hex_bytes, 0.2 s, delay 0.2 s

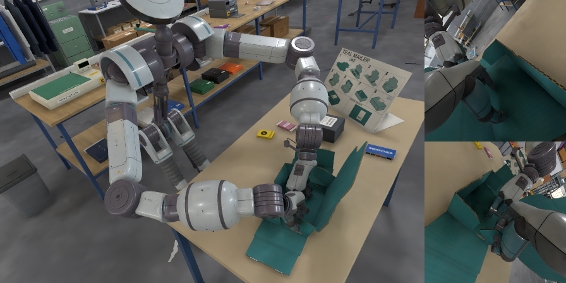R 162 816 564, 28 94 -18, 54 -1 84, 0, tips 23 48 132, 28 66 135, 9 56 79. L 202 850 679, 20 96 -17, 62 1 79, 45, tips 20 -7 153, 22 -91 154, 9 -54 91. Base. Camera 1673, -10 60 80, 99 17 0

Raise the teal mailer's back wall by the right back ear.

86C80882B8057E180EFFB80080080080080080080080080080080080080080080097D800800800800800800800800800800800800
